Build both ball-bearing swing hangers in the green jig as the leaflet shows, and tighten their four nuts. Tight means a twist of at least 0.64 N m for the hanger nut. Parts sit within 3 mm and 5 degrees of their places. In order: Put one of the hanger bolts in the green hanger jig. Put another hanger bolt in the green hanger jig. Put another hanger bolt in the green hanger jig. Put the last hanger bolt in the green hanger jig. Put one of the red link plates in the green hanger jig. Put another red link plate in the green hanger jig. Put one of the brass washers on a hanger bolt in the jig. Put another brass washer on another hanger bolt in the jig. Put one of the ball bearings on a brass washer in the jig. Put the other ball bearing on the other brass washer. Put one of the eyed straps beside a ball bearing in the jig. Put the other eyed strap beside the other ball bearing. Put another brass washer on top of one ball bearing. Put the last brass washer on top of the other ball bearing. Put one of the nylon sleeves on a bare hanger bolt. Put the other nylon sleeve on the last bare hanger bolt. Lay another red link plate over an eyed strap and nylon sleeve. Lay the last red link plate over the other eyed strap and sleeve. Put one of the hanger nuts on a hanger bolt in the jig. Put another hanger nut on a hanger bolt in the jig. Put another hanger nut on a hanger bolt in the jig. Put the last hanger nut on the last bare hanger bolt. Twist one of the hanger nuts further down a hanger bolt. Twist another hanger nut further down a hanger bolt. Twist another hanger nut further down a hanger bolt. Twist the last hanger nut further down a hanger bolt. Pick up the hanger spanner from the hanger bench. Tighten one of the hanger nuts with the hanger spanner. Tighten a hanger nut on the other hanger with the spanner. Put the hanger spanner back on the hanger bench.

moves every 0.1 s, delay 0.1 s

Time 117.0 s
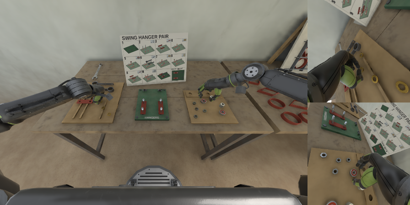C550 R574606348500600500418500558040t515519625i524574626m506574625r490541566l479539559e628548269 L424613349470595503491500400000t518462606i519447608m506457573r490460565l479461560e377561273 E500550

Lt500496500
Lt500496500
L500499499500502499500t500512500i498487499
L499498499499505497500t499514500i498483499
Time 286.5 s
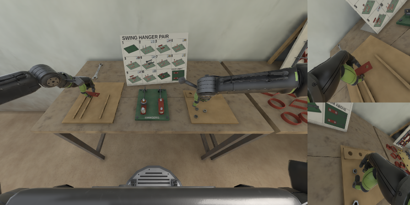C550 R561611343500600498557501582015t517525606i517568607m507543575r490540566l478539559e610531291 L418602354500600503473503404013t515475624i516437625m507455563r490457556l478458551e373541264 E500550

L549490486500525500500
L548491487500525500500
L549491487500526500500
L548493486500525500500e512492521
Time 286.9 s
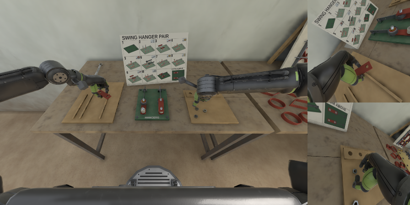C550 R561611343500600498557501582015t517525606i517568607m507543575r490540566l478539559e609531291 L442598348501600504435503424013t515475624i516437625m507455563r490457556l478458551e376540271 E500550

L549494486500525500500
L549494487500526500500
L549496487500526500500
L548497487500525500500
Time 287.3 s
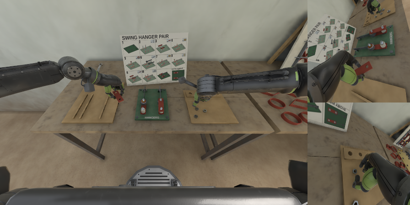C550 R560611343500600498557501582015t517525606i517568607m507543575r490540566l478539559e609531291 L463596342502600503411503455013t515475624i516437625m507455563r490457556l478458551e383538282 E500550

L548498487500525500500e525499530
L546498487500524500500e527500529
L540499489500521500500e526504526
L531502491500516500500e523505521
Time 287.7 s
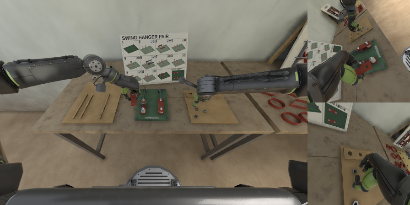C550 R560611343500600498557501582015t517525606i517568607m507543575r490540566l478539559e609531291 L481596338502600502401502486013t515475624i516437625m507455563r490457556l478458551e394538295 E500550

L518508495501510499500e513506512
L507514497500504499500
L501510498
hold
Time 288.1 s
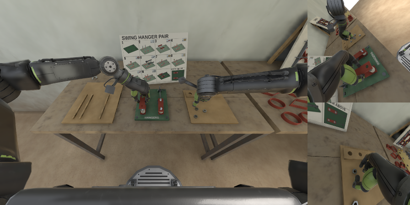C550 R560611343500600498557501582015t517525606i517568607m507543575r490540566l478539559e609531291 L488601336503600502400503498013t515475624i516437625m507455563r490457556l478458551e398541298 E500550

hold
hold
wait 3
L499499500
hold
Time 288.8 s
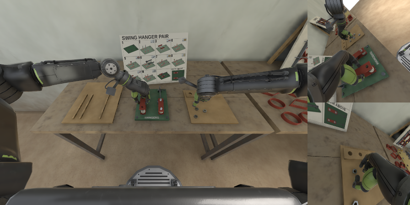C550 R560611343500600498557502582015t517525606i517568607m507543575r490540566l478539559e609531291 L488601336503600502400503498013t515475624i516437625m507455563r490457556l478458551e398541298 E500550

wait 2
L500500499
L500501500501501500500
L500502500
hold
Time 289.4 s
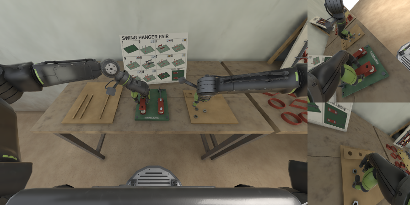C550 R560611343500600498557501582015t517525606i517568607m507543575r490540566l478539559e609531291 L488601336503600503400503499013t515475624i516437625m507455563r490457556l478458551e398541299 E500550

L500501499
L500502499
L500502499
L500502499
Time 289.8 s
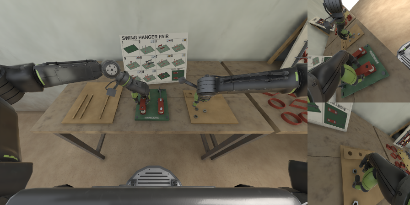C550 R560611343500600498557501582015t517525606i517568607m507543575r490540566l478539559e609531291 L488603336503600503400503499013t515475624i516437625m507455563r490457556l478458551e398542299 E500550

hold
hold
hold
L500501499
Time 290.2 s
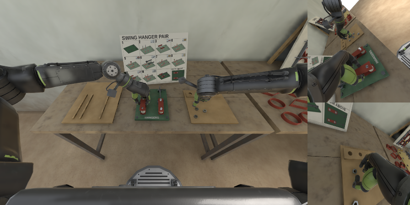C550 R560611343500600498557501582015t517525606i517568607m507543575r490540566l478539559e609531291 L488603336503600502400503499013t515475624i516437625m507455563r490457556l478458551e398542299 E500550

L500504499
L499506499
L499505499
hold
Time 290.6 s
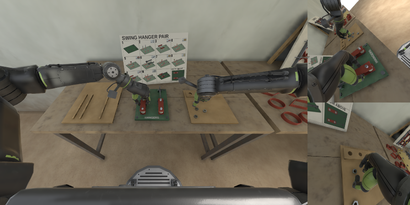C550 R560611343500600498557502582015t517525606i517568607m507543575r490540566l478539559e609531291 L488605336503600502400503499013t515475624i516437625m507455563r490457556l478458551e398544299 E500550

L500500499
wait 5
L500500499
hold
hold
Lt501489497i501510497
Lt500496499i500503499
Lt500501500i500499500
Lt500503500i500497500
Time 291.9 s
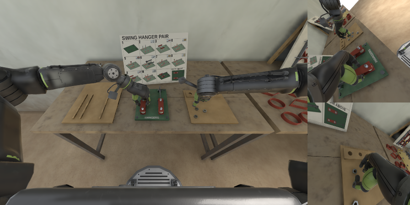C550 R560611343500600498557501582015t517525606i517568607m507543575r490540566l478539559e609531291 L488606336503600503400503499016t515476624i515436625m507455563r490457556l478458551e399544299 E500550

Lt500505500i500495500
hold
Lt500501500i500495500m500501502r500501502l500501501
Lt500499500m500501506r500502504l500501504
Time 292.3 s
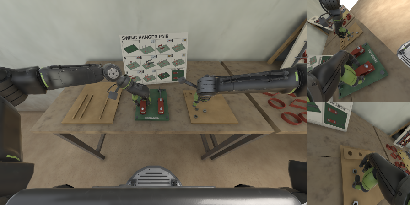C550 R560611343500600498557502582015t517525606i517568607m507543575r490540566l478539559e609531291 L488606336503600502400503499022t515480624i515431625m507455563r490457556l478459551e399544299 E500550

L500497499i500497500r500503505l500501503
L500485499m500500506r500501506l501501506
L498474499500499500500m500500506l500500503
L492473499500494500500r500500504l500500503e493484492
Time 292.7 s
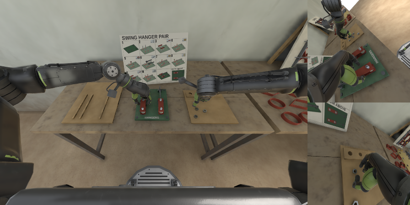C550 R560611343500600498557502582015t517525606i517568607m507543575r490540566l478539559e609531291 L488601336503600503400503498021t515479624i515428625m507456571r490459563l478460557e398542298 E500550

L484477500500488500500l500500502e487483486
L471481502499481500500r500500502e479485478
L461484503499474500500m500500501r500500502
L454484504499468500500
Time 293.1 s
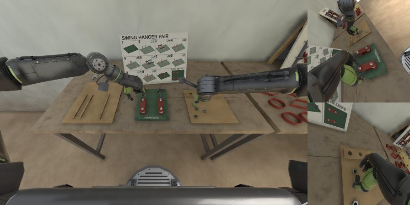C550 R560611343500600498557502582015t517525606i517568607m507543575r490540566l478539559e609531291 L474592338502600502406503465021t515479624i515428625m507456574r490460566l478460558e389535289 E500550

L452485504499466500500l501501501
L451486504498465500500e478492465
L451488505498465501500e482494468
L452490505499466501500e485499472
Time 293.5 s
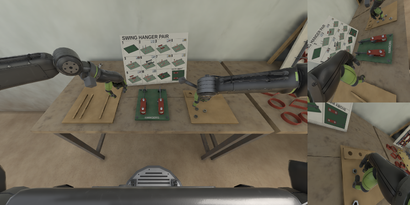C550 R561611343500600498557501582015t517525606i517568607m507543575r490540566l478539559e609531291 L455586340501600501432502427021t515479624i515428625m507456574r490460566l479461559e379532273 E500550

L454492505499468501500
L462493504499473501500
L470496503499479502500
L482504502499486502500
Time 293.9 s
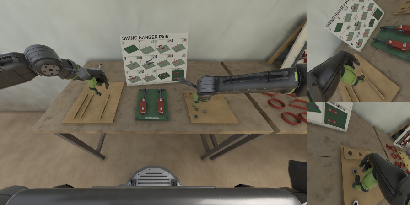C550 R561611343500600498557501582015t517525606i517568607m507543575r490540566l478539559e609531291 L437584342500600500467500406021t515479624i515428625m507456574r490460566l479461559e374534265 E500550

L491510501499493501500
L497508500
L500502499500499500500
hold
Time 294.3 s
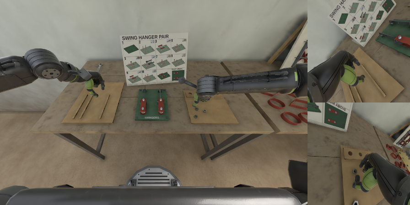C550 R561611343500600498557501582015t517525606i517568607m507543575r490540566l478539559e609531291 L435587343499600499474499404021t515479624i515428625m507456574r490460566l479461559e374535265 E500550

hold
L500499499
hold
R500504501
R499512503500501500500e500515505
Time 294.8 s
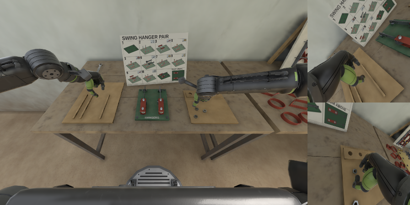C550 R560612344500600498558501582015t517525606i517568607m507543575r490540566l478539559e609532291 L435587343499600499474499404021t515479624i515428625m507456574r490460566l479461559e374535265 E500550

R499516503e499519506
R500514501
R500508499
hold
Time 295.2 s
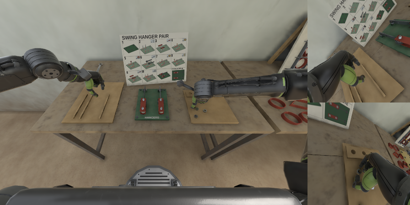C550 R560617345500600498558501581015t517525606i517568607m507543575r490540566l478539559e609537293 L435587343499600499474499404021t515479624i515428625m507456574r490460566l479461559e374535265 E500550

Ri500501501
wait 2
R501500498
Rt500505500i500496501
R501500498
Ri500496501
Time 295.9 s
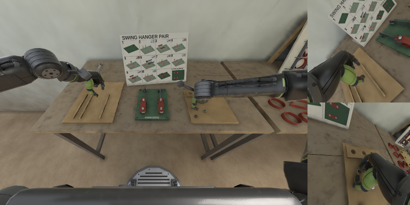C550 R560617344500600498558501581010t517529606i518565607m507543575r490540566l478539559e609537293 L435587343499600499474499404021t515479624i515428625m507456574r490460566l479461559e374535265 E500550

R501500498i500496500
Rt500501500i500496500
Rt500501500i500496500
Rt500503500i500496501
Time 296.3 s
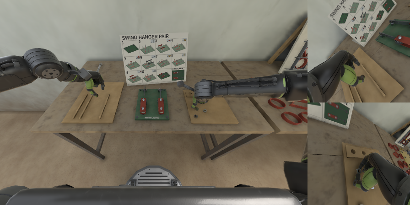C550 R560617344500600498558501581007t517531606i518562607m507543575r490540566l478539559e609537293 L435587343499600499474499404021t515479624i515428625m507456574r490460566l479461559e374535265 E500550

Rt500504500i500496501
Rt500500499i500499500
Rt501502498i501498498m500500498r500501498l501500499
R500500499i501497498m500500497r500500497l501500497
